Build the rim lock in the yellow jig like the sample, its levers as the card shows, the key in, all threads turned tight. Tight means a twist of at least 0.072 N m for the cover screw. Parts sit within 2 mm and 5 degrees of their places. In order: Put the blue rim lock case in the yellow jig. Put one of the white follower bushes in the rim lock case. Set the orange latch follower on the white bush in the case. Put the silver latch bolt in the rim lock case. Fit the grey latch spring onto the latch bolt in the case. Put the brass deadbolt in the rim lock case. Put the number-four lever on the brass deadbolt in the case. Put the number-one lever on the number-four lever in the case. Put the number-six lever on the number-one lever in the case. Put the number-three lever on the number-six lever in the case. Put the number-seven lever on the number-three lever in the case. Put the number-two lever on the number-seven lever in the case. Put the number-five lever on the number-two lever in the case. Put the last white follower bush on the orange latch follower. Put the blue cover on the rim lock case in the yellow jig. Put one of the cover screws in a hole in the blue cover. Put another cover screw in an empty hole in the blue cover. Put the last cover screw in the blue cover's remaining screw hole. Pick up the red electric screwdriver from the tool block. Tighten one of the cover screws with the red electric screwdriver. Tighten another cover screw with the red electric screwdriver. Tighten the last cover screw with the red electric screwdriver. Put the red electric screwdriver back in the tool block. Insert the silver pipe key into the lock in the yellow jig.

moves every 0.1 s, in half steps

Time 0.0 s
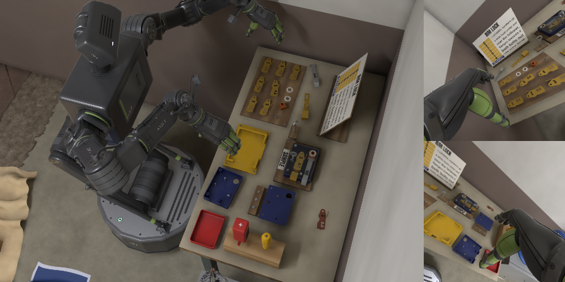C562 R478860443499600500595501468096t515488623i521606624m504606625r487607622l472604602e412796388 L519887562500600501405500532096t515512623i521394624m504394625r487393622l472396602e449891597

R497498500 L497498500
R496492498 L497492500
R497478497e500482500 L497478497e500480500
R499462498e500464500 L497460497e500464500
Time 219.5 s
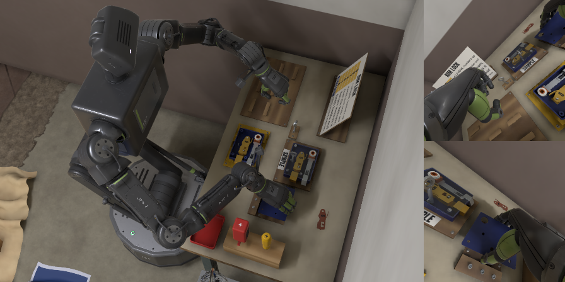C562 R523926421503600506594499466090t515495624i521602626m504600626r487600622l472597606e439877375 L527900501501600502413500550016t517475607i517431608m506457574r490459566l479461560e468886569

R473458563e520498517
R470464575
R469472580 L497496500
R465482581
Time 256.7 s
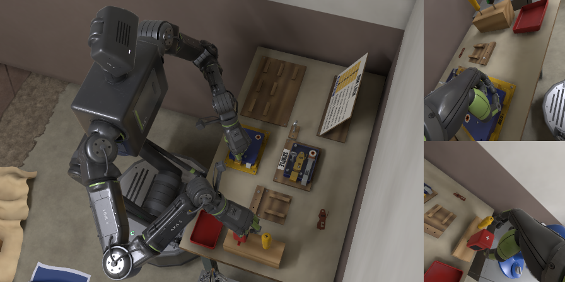C562 R493876381500600500594500465058t515510624i523584625m506584625r490540566l478539560e411855348 L489929465495600507450491586000t518465606i519446609m507455563r490457556l478458551e463899554

hold
L498496501
hold
hold
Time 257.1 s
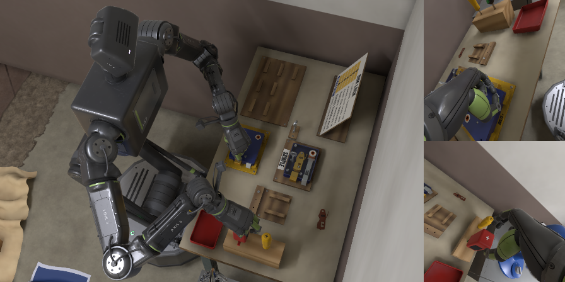C562 R493876381500600500594500465058t515510624i523584625m506584625r490540566l478539560e411855348 L489929465494600508450491586000t518465607i519446609m507455563r490457556l478458551e463899554

L500498503
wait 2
L497498503496500498500
L497496505487500498500
L498496507480500499500
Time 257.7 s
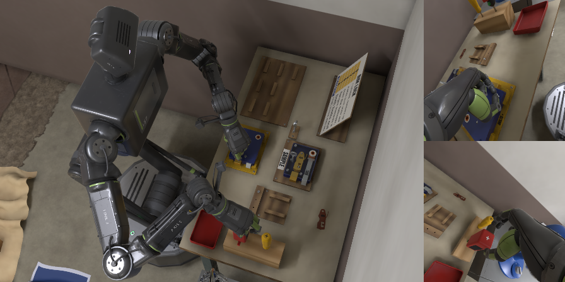C562 R493876380500600500594500465058t515510624i523584625m506584625r490540566l478539560e411855348 L489929466495600504450495586000t518465607i519446609m507455563r490457556l478458551e461899556

L498496507477502498500
L498498507482500497500
L500500503490500498500
hold
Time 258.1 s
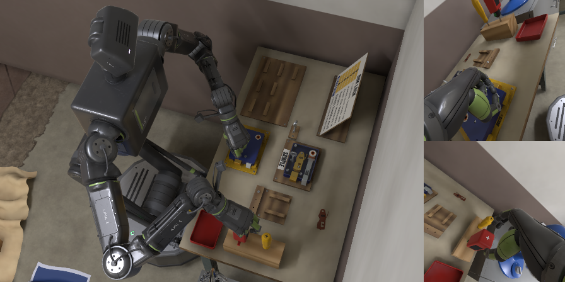C562 R493876381500600500594500465058t515510624i523584625m506584625r490540566l478539560e411855348 L489928466497600491451506587000t518465607i519446609m507455563r490457556l478458551e457897563

L498500501
L498500501t501492496i502509493
hold
L498502501
